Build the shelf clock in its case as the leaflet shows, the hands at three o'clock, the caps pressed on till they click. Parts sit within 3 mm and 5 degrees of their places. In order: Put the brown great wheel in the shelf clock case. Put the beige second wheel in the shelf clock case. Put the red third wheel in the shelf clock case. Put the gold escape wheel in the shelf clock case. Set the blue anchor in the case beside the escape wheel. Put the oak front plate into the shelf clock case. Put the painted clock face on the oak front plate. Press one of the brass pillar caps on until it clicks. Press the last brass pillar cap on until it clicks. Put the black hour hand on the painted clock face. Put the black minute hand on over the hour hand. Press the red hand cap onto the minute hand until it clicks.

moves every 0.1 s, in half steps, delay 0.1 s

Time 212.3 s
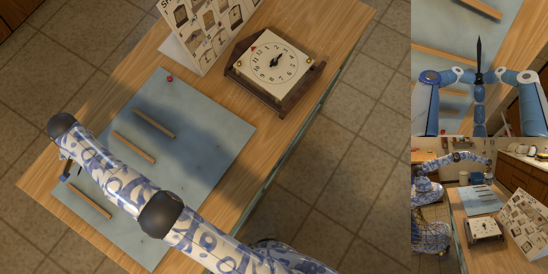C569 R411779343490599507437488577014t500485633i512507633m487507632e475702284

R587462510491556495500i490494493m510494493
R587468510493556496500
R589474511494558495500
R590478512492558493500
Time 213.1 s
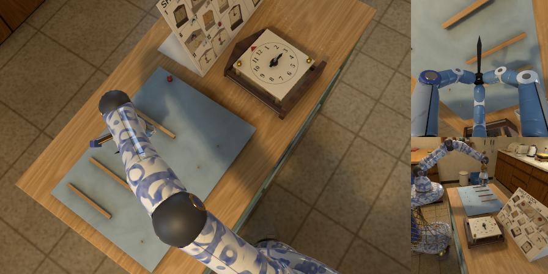C569 R450770348500600502517498598014t500485633i512507633m487507632e486681278

R594500513497556492500
R594500513497556492500
R594498513499556492500
R593500512501556490500e506496500
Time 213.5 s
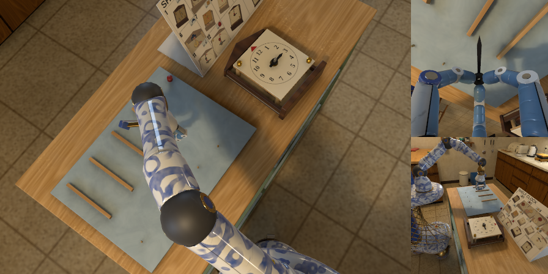C569 R472770351505600498557498582014t500485633i512507633m487507632e490678279

R593500512501556490500e503500503
R592500513501554490500
R592500513502554489500
R579500510501548490500
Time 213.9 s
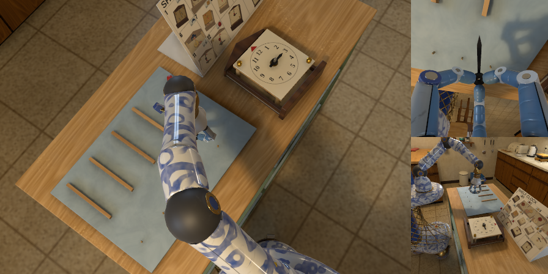C569 R492770353510599496585493551014t500485633i512507633m487507632e491678280

R560498507501536493500
R539500504501522496500t500506496i492494494m508495494
Rt500505496i493495495m507495495
hold
